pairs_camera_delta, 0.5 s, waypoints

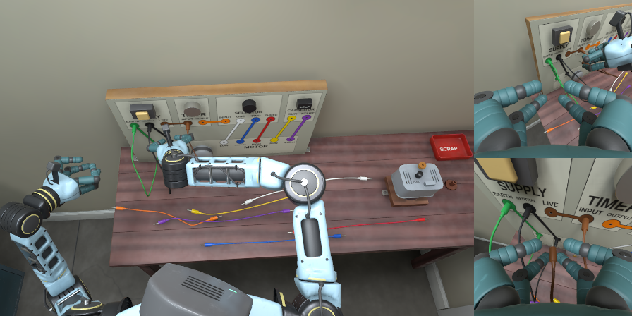R -195 -43 1076, -22 -34 92, 95 -27 13, 25, tips 19 -21 109, 19 21 110, -19 11 132, -19 -11 132. L -386 19 956, 40 -53 75, 89 40 -20, 25, tips 19 20 109, 19 -21 109, -19 -17 131, -19 16 131. Base. Camera 1996, 0 -46 -89

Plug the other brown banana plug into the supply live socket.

R: position x=-3 y=-6 z=+1 rotation rx=+1.9 ry=+0.9 rz=+3.3 grip=+1 thumb thumb_x=+0 thumb_y=+0 thumb_z=+0 index index_x=+0 index_y=+0 index_z=+0 middle middle_x=+0 middle_y=-13 middle_z=-6 ring ring_x=+0 ring_y=+15 ring_z=-7 | L: position x=+0 y=+1 z=-1 rotation rx=+0.1 ry=-0.1 rz=+0.1 grip=-1 thumb thumb_x=+0 thumb_y=-1 thumb_z=-1 index index_x=+0 index_y=+0 index_z=+0 middle middle_x=+0 middle_y=+0 middle_z=+0 ring ring_x=+0 ring_y=+0 ring_z=+0 | base forward=+0 left=+0 turn_left=+0.0
